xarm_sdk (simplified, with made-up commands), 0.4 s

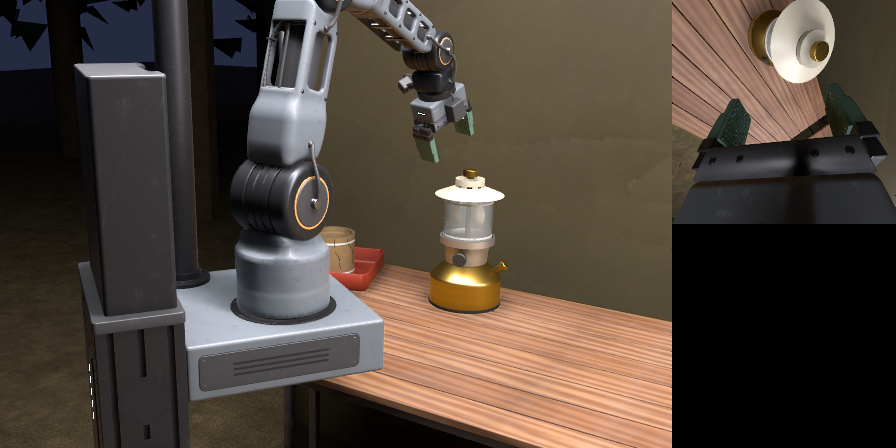R 464 245 354, 36 21 -91, 87 29 41, 94. Base. Camera -268 -1052 588, 35 90 -26, 93 -36 1
arm.set_servo_cartesian([464.3, 244.8, 354.1, 155.8, -4.8, 110.5])
arm.set_gripper_position(850)
base.move(0.0, 0.0, 0.0)

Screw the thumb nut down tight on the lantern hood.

finish()
